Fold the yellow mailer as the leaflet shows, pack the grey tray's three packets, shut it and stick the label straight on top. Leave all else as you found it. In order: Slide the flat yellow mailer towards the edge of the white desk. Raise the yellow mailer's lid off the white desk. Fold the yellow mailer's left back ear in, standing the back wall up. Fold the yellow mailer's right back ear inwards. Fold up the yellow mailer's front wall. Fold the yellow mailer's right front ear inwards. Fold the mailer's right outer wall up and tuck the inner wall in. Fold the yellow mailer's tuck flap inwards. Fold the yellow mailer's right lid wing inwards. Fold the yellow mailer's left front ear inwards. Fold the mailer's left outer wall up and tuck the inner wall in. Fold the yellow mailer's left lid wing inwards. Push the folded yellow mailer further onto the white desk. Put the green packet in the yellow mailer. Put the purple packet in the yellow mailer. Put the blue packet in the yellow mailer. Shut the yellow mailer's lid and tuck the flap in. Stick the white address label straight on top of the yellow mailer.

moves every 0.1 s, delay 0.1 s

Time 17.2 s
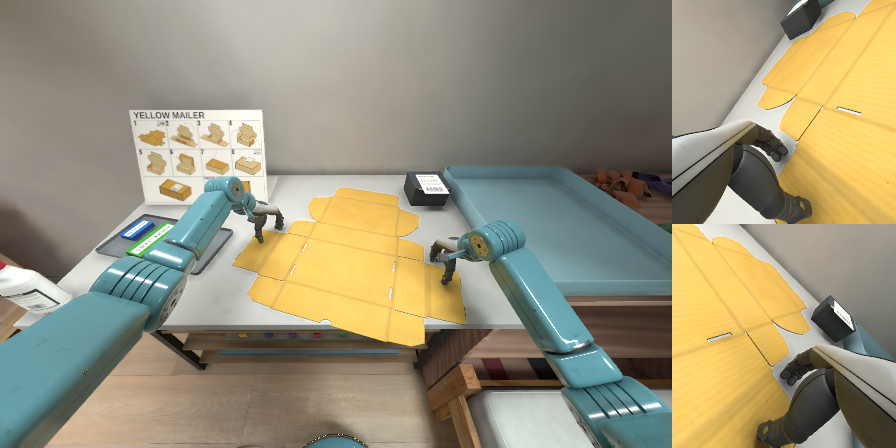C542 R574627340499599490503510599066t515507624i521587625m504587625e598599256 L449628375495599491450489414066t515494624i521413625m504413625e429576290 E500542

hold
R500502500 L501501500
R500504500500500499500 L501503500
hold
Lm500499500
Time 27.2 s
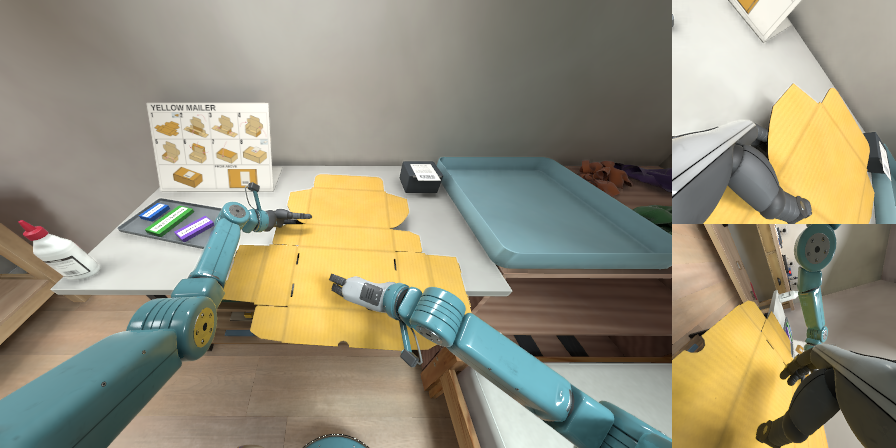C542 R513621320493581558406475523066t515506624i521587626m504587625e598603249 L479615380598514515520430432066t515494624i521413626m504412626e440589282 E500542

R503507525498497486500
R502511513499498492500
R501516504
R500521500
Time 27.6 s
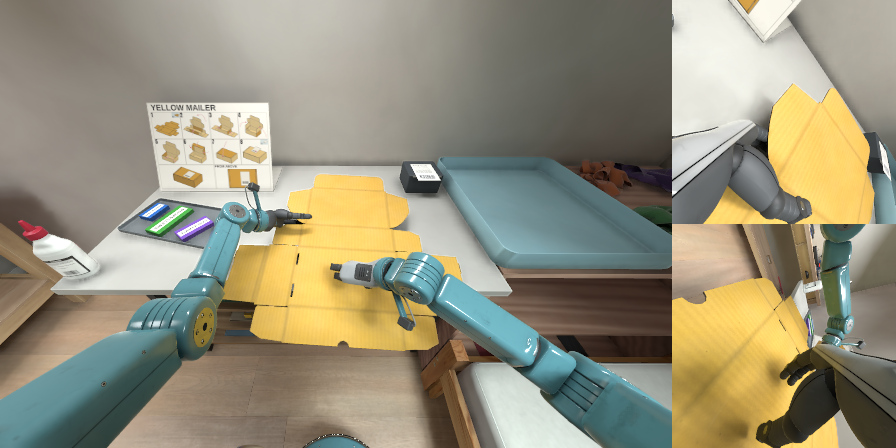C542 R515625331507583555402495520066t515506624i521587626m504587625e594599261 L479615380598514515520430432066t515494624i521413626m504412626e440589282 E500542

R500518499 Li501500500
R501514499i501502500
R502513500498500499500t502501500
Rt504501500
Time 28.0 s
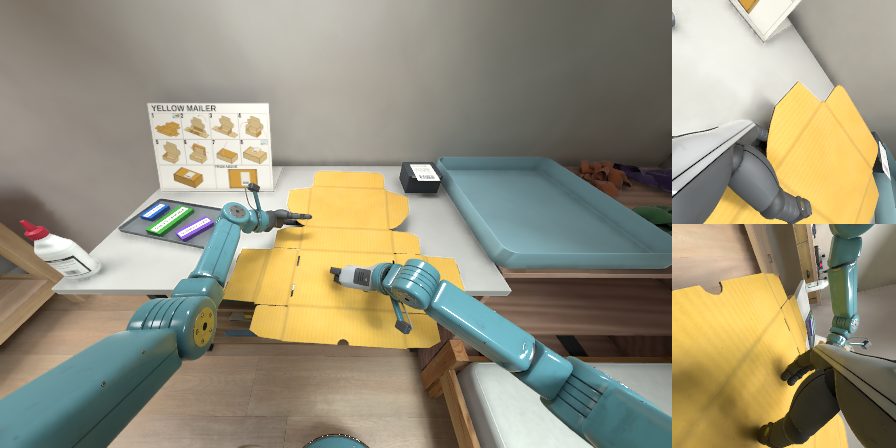C542 R515627331506582557402494520066t512505624i519586625m504587625e593600261 L479615380598514515520430432066t515494624i521412626m504412626e440589283 E500542

hold
Rt505501501i503503500 L501500501502501501500
Rt506501501i504503500 L506499498507503501500
L511498493513504501500
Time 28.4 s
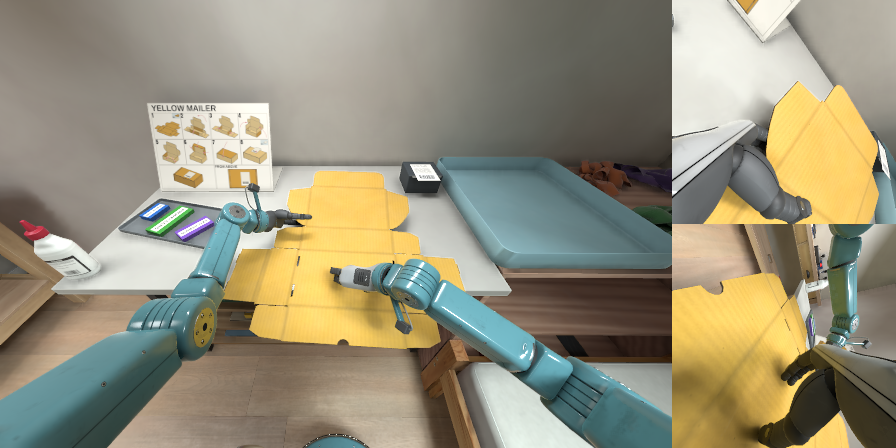C542 R515627331506582556402494520066t512506624i518586625m504587625e593600261 L480615379598513514519433429067t515494624i522411625m504412626e440590282 E500542

Rt506502501 L511495488516505501500i500502500e500520482
Rt507502501i505504500 L508490483517505501500e493522477
L504483476518504501500i499505500e486525471
Ri506504500 L502479469518503501500i499506500e480526465
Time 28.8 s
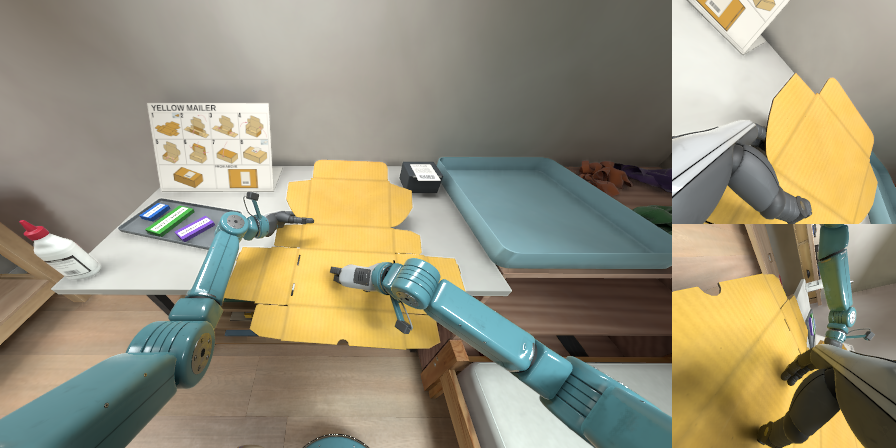C542 R515627331507582556402494520067t513505624i519586625m504587625e593600261 L481611374599512512516450415068t515494624i522409625m504412626e439596276 E500542

Rt507503500i506504500 L501481463517503500500e475524462
L500487461517503500500i499507500e473520461
Rt507503500 L500495460518503500500e480519460
L499501459518503500500
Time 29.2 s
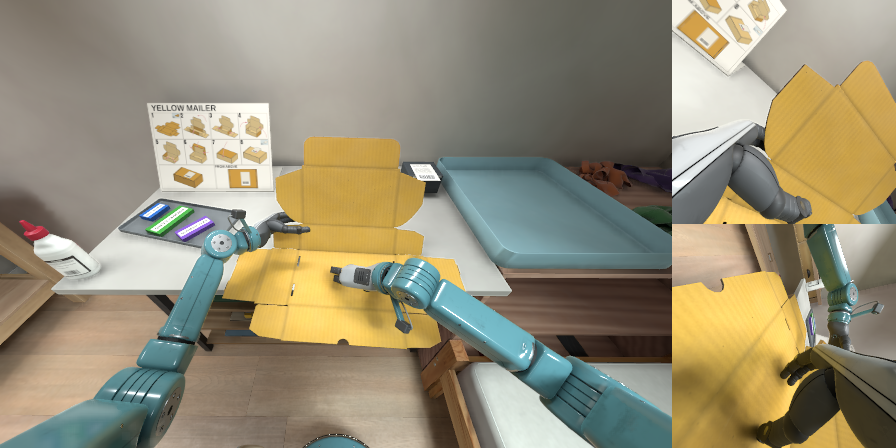C542 R515627331507582556402494520067t514506624i521588625m504587625e593600261 L480604357599510512514477404067t515493624i521412625m504412626e428607257 E500542

R501512499t507503501 L498507460517503501500i500506500
Ri504503501 L498510463517503501500m500502499
Rt508503501 L499514469516503501500i500503501e499508469
L500516475514502501500e498505476
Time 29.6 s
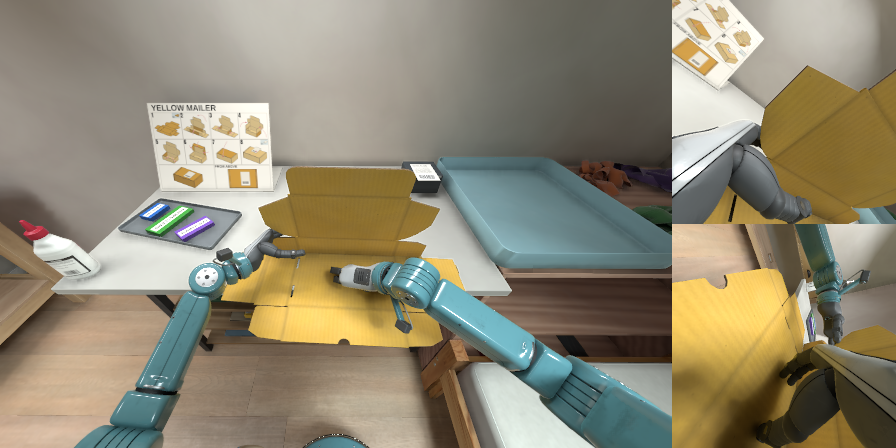C542 R515627331507582556402494520067t515506625i523587625m504587625e593600261 L479606344599508512512498401065t515493624i521416625m504411625e427612244 E500542

Ri502503500 L499514482510501500500e501504482
Rt503503500i499500500m500499500 L499511488507501500500i500500501m500503500
Rt501506500i498496500m500498500 L500507494i500499500m500504500
Rt501509500i499494500m500497500 L500504498501500501500i500498500
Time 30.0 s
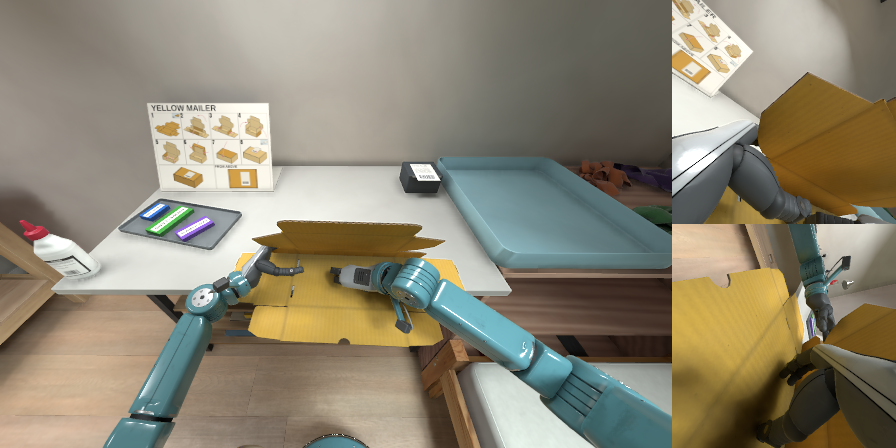C542 R515628331506583556402494520066t514506625i522587626m504587625e593600261 L478611337599507511511512401065t515493624i521416626m504411625e427614237 E500542

Li500497499m500504500
Rt503507500i500496500m500499500 Lm500504500
Rt504503500i501498500m500501500
Rt504501500 L500500503498500500500m499504500
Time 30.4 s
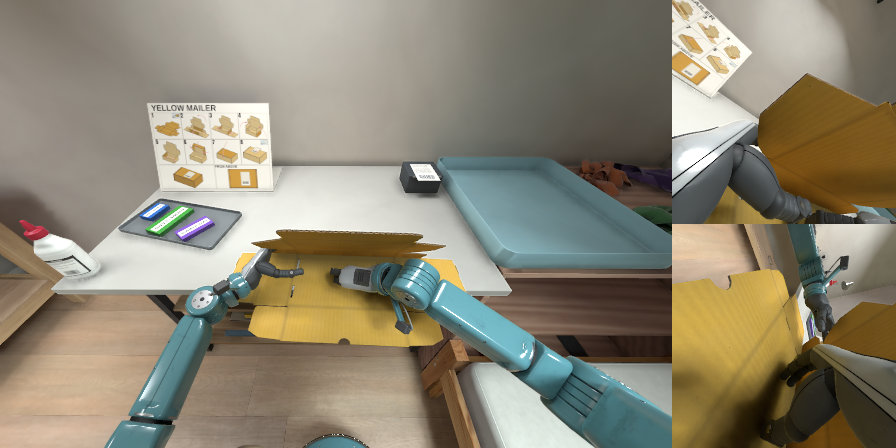C542 R515628331506583556402494519061t511509624i520586625m504585625e593600261 L478611336599507512511513401066t515493624i521413625m505412625e428614236 E500542

Rt504500500i501499500 L501492512493500500500m499504500
Rm500501500 L502484522487499499500
Rt504499500 L503483530483499499500
Ri501500500 L503486536482499499500
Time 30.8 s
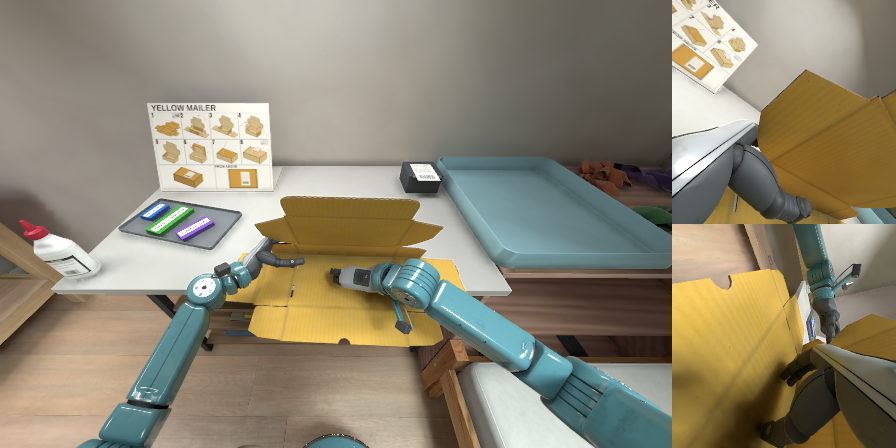C542 R515628331506583556402494519063t511509624i520586625m504586625e593600261 L479606344599508511511497401065t515493624i521413625m504415625e423611244 E500542

L502490540485499500500m500501500
Rt504499501 L502495541488498500500m500498500
L501504543i501500500
L499512543m501497500
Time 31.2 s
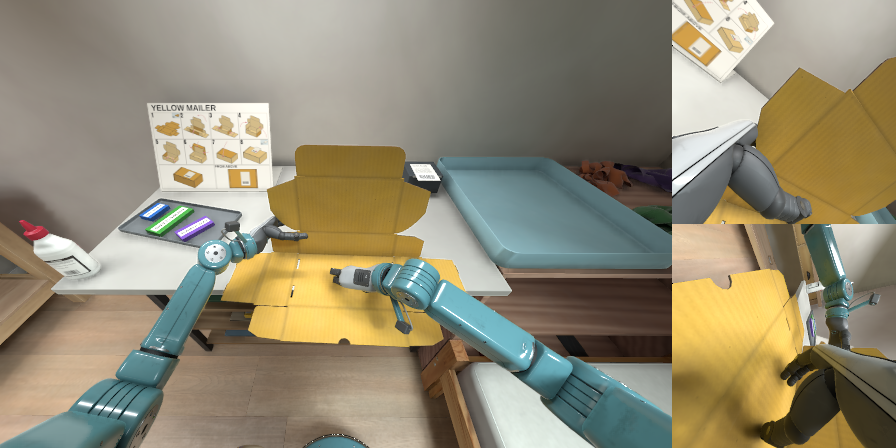C542 R515628331506583556402494519063t511509624i520586625m504586625e593600261 L480604361599509511513480403065t515493624i521413625m504414625e424604261 E500542

Rm500501500 L497516537
Rt504498500 L492516527
L480511515
L466506507
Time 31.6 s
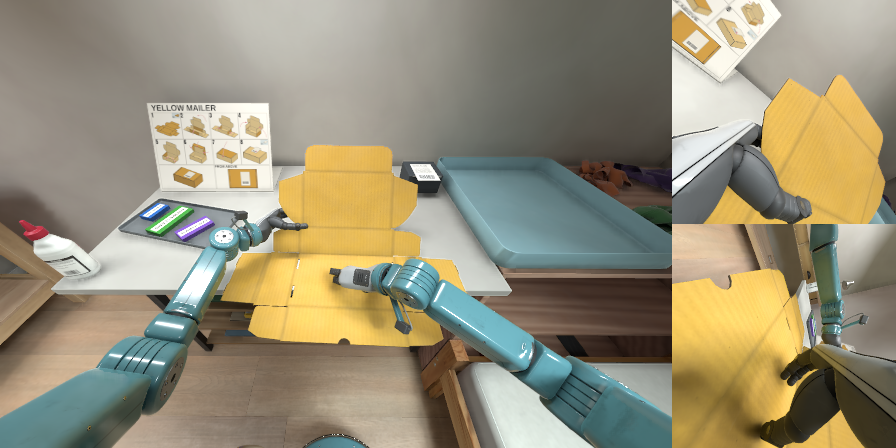C542 R514628331506583556402494519063t511509624i520586625m504587625e593600261 L477609372599509511513480403066t515493624i522413625m504413625e429599270 E500542

L454502504
L451501503
L467501502
L488501501
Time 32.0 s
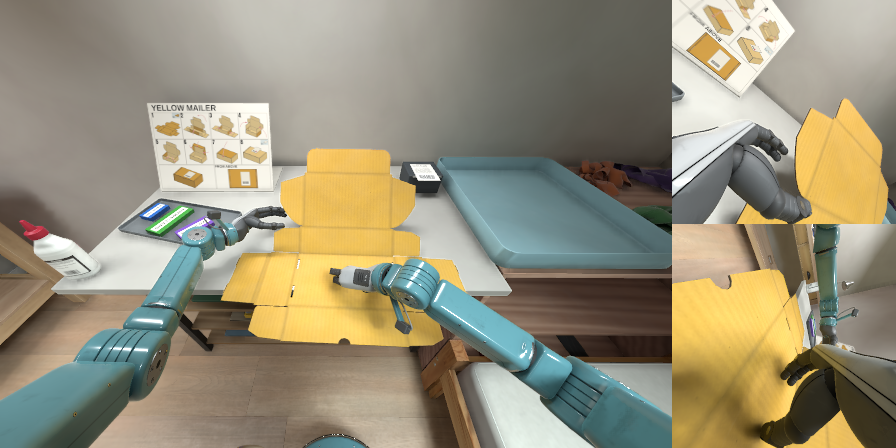C542 R515628331506583556402494519063t511509624i520586625m504587625e593600261 L458610373599509511513480403066t515493624i522413625m505412625e422595273 E500542

Ri501501501
hold
hold
L500501501
